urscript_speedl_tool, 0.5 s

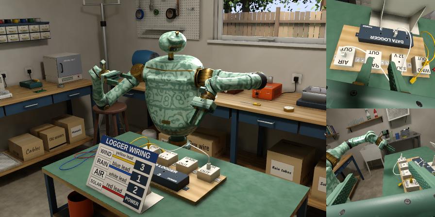R -227 360 1687, 82 9 -56, -57 6 -82, 110. L 127 495 1345, -50 71 -49, -70 0 72, 32. Base. Camera 1603, -1 30 95, 100 3 0

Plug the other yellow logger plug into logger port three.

speedl(in_tool([0.000, 0.000, 0.001, 0.00, 0.00, 0.00]), a=5) # right
rq_move(0) # right
speedl(in_tool([0.000, -0.001, 0.000, 0.00, 0.00, 0.00]), a=5) # left
rq_move(181) # left
set_base([0.018, 0.133, 0.451])
